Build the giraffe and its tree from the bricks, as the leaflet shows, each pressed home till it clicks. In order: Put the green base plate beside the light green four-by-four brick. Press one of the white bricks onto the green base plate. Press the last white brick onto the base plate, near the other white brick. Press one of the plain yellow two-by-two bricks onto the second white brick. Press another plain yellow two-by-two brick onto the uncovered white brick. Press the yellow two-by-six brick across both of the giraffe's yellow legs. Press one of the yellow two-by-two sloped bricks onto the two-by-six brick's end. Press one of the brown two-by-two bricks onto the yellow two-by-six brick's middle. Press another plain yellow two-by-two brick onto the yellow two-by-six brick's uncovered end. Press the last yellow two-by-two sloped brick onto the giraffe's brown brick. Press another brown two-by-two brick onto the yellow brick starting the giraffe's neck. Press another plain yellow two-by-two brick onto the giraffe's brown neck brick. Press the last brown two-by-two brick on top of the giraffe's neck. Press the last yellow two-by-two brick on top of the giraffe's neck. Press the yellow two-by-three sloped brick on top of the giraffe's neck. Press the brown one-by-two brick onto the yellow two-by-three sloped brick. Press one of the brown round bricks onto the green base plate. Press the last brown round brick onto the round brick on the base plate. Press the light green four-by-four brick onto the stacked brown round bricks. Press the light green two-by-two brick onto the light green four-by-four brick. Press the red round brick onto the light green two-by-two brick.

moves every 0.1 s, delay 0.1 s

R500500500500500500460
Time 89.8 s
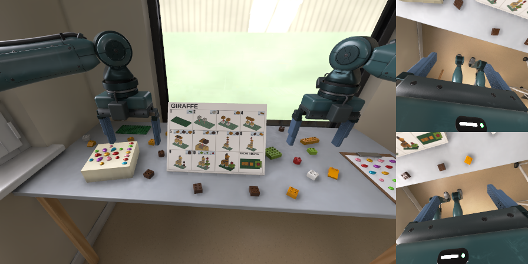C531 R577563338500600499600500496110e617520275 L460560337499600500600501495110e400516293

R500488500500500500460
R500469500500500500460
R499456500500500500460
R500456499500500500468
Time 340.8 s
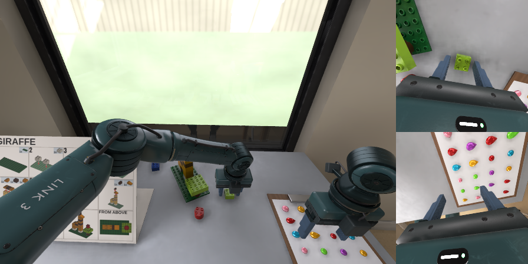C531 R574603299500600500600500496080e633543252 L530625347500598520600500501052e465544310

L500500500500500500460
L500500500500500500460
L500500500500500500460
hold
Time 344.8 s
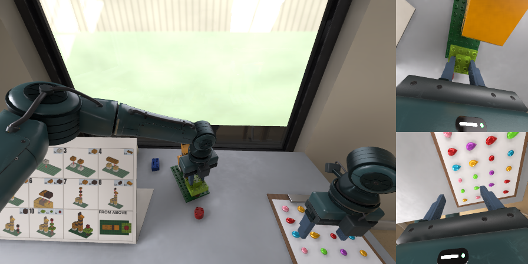C531 R574603299500600500600500496080e633543252 L500609348491598519591500542030e440527311

hold
R500500500499500500471 L500501500500500500530
hold
R500500500500500500500 L500500500
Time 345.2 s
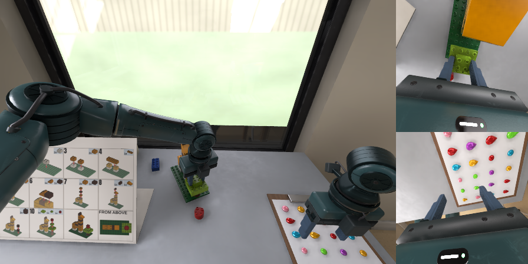C531 R574603299500600500600500496072e633543252 L500609348491598519591500542040e440528311

hold
hold
hold
R497501501 L500497500
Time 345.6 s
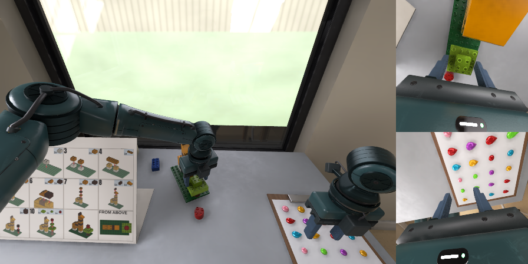C531 R574603299500600500600500496051e633543252 L500609348491598519591500542060e440528311

R480502508502501500500e492496521 L500485500
R460504515503503500500 L498472497
R445505520505504500500 L488469482498501499500
R438506522505504500500 L478475463496501498500e466477489
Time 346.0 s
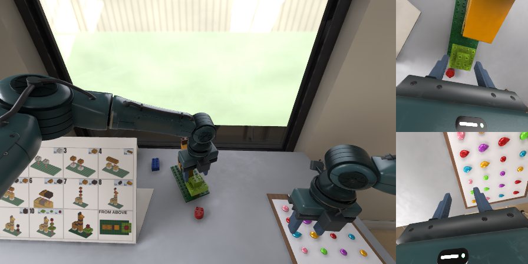C531 R563604303500600503600500493051e629541261 L499601346492598519591500542060e438524310

R435505523505504500500 L469487449495500498500e458481486
R435505523506504500500 L464499441494500498500e454488484
R436506523506505500500 L459507440493500498500e450496482
R435506523506505500500 L455509443493500497500e448501478
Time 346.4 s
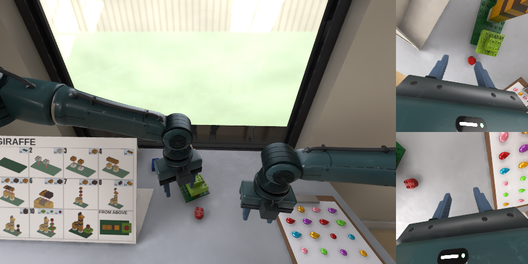C531 R537607313502599510599500487051e611542286 L486598325495599512591500541060e422517304

R436506523505504500500 L449510451494500497500e443505471
R438507522505504500500 L444511459494500498500
R446509520505504500500 L446511468494500498500
R457510516504503500500 L453510477495500498500
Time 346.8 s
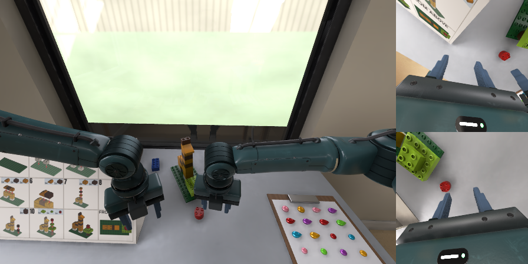C531 R510610322504598517598500480051e586544302 L464601306499600504591499541060e399519293

R477507509503501500500 L472506488
R492503504
L499500500499500501500
R501500501500500500500
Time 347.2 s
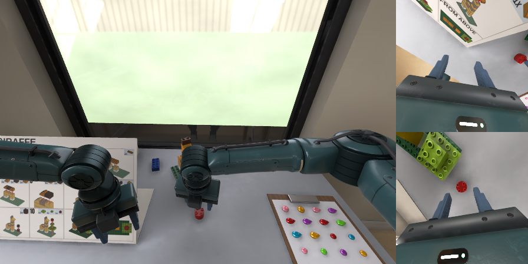C531 R502612325504598520598500479051e574547306 L454603302500600501591499541060e385524282

L500501500
R500502500
R500515502
R499529504e495513500
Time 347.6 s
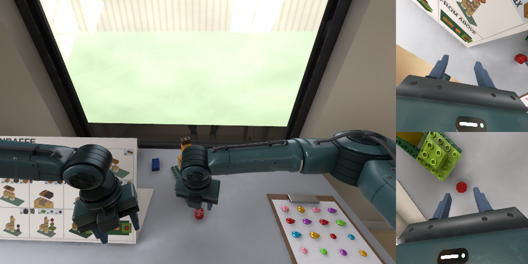C531 R502613325504598520598500479051e574547306 L454603302500600500591500541060e386524282

R500534505e494513500
R501529505500501500500e497514499
R501516503e499510499
hold
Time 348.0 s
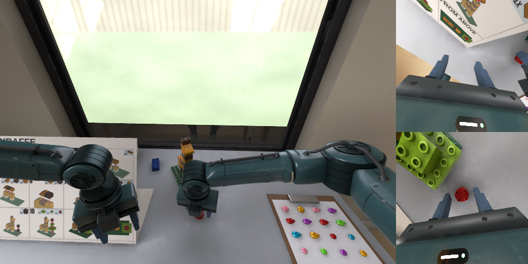C531 R502626327505598520597500478051e572552306 L454604302500600500591500541060e386524282

R500500500
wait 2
R500500500
R500500500500500500460
R500500500500500500460
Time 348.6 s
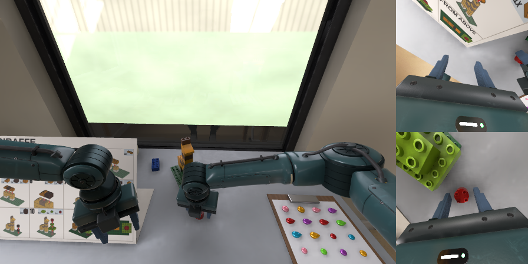C531 R502626327504598520597500478051e572554306 L454604302500600500591500541060e386524282

R500500500500500500460
R500500500500500500461
hold
hold
